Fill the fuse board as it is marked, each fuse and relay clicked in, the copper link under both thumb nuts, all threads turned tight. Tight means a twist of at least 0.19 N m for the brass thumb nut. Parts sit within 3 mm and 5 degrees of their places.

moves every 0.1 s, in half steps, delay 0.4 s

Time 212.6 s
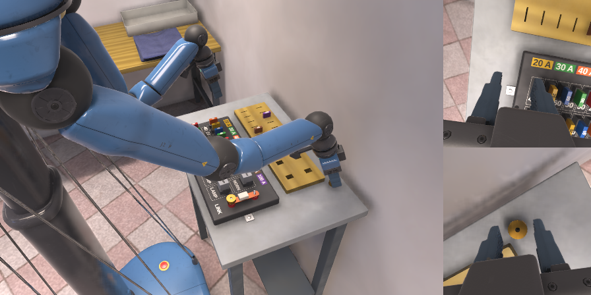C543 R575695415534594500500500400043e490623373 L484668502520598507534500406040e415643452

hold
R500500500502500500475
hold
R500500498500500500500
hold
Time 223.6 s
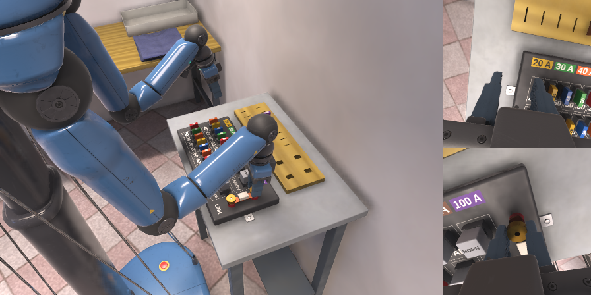C543 R512687401491600498512499401025e456642353 L484668502520598507534500406040e415643452

R500498500489602498500
R500498500489602498500
R500498500489604498500
R500498500489604498500
R500498500491602498500
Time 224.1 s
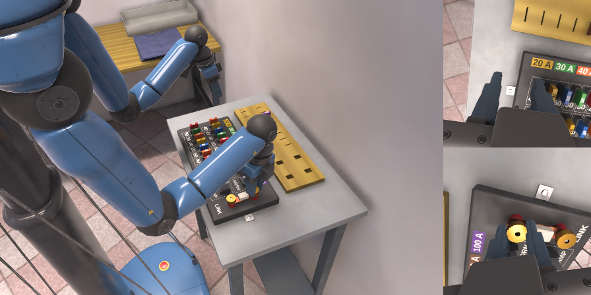C543 R512687401492600498431493427025e455642352 L484668502520598507534500406040e415643452

R500498500491602498500
R500498500491596498500
R500498500496560499500
hold
hold
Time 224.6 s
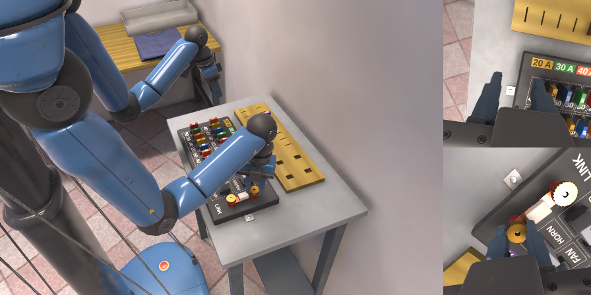C543 R512687401492600497404493527025e455642353 L484668502520598507534500406040e415643452

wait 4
R500496500
hold
hold
R500496500500500498510
R500496500500500498507
R500496500500500500500
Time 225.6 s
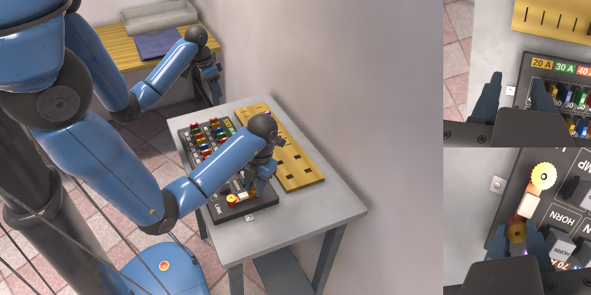C543 R512687401492600497420495559025e456642353 L484668502520598507534500406040e415643452

hold
hold
hold
R498502500501476504500
R498502500504432509500
R500500500507402513500
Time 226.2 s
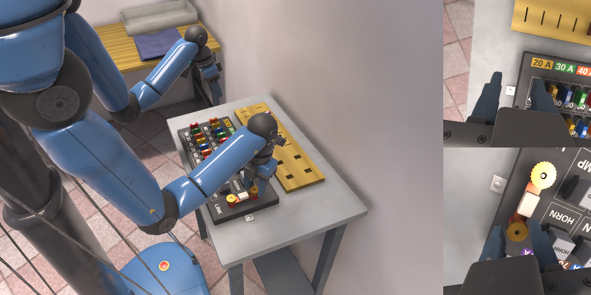C543 R512687401492600497420495559035e456642353 L484668502520598507534500406040e415643452

R500500498510392510500
R500500500513392506500
R500500500515392505500
R500498500515392505500
R500498498513392506500
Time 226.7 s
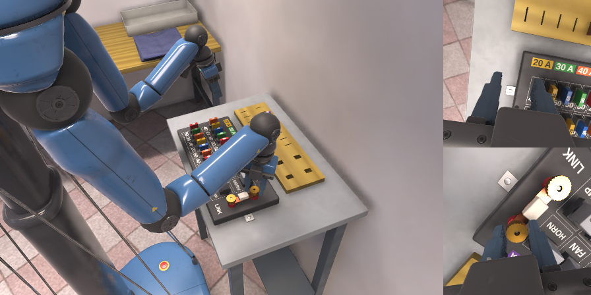C543 R512687401488599496405490529032e458642354 L484668502520598507534500406040e415643452

R500500498513392506500
R500500500513392506500
R500500500515392505500
R500500500515392505500
R500500500513392506500
